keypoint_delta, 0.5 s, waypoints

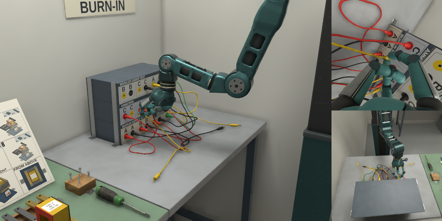R -80 467 1245, -57 76 30, -59 -64 49, 19, tips 0 30 106, 11 6 150, -10 6 150. Base. Camera 1441, 0 34 94, 100 1 0

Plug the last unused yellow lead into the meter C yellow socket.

R477495515511506495514515493i479488484m521488484 B500500500
